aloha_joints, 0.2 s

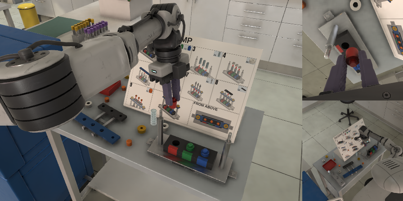R joints 83 104 -93 91 95 -91 113, 668 -371 167, -5 -17 -98, 96 -27 -1, 21. Torso joints 685. Base. Camera 167 -597 579, 68 41 -61, 50 -86 -1
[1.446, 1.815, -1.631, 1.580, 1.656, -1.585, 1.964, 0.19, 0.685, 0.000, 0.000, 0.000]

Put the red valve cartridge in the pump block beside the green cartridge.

[1.531, 1.776, -1.649, 1.617, 1.608, -1.548, 1.895, 0.11, 0.685, 0.000, 0.000, 0.000]
